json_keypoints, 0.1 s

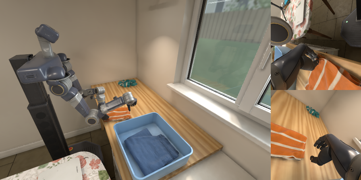R 529 -215 922, 9 15 -98, 52 84 17, 38, tips 15 20 124, 21 73 126, 4 73 125, -12 74 122, -27 75 109. L 327 -144 834, 42 -2 -91, 60 75 26, 0, tips 16 -45 121, 19 -57 126, 4 -55 125, -13 -50 121, -27 -52 109. Base. Camera 208 -1024 1542, 37 81 -46, 91 -42 0
{"right": {"points": [518.8, -233.1, 1040.0, 514.3, -239.3, 916.8, 544.5, -190.7, 926.9], "thumb": [15.0, 20.1, 124.2], "index": [20.8, 73.5, 125.6], "middle": [3.7, 73.1, 124.9], "ring": [-12.4, 73.7, 121.6], "little": [-27.2, 75.5, 109.4]}, "left": {"points": [277.3, -141.5, 943.2, 333.1, -136.6, 836.6, 321.0, -151.7, 831.5], "thumb": [16.0, -45.3, 121.4], "index": [19.4, -57.0, 125.6], "middle": [4.2, -54.9, 125.1], "ring": [-12.9, -50.2, 121.2], "little": [-27.4, -52.4, 109.2]}, "base": [0.0, 0.0, 0.000]}

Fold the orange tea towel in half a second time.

{"right": {"points": [518.8, -233.2, 1040.0, 514.3, -239.5, 916.7, 544.6, -190.7, 926.9], "thumb": [15.1, 19.6, 124.2], "index": [21.1, 74.3, 125.3], "middle": [3.7, 72.9, 124.8], "ring": [-12.8, 73.4, 121.9], "little": [-27.1, 75.5, 109.4]}, "left": {"points": [276.1, -142.0, 943.2, 332.7, -137.9, 837.1, 320.6, -152.9, 831.9], "thumb": [16.0, -46.3, 120.4], "index": [20.4, -54.0, 123.6], "middle": [4.2, -57.8, 124.1], "ring": [-12.9, -59.2, 122.2], "little": [-29.4, -61.3, 110.3]}, "base": [-0.1, 0.0, 0.000]}
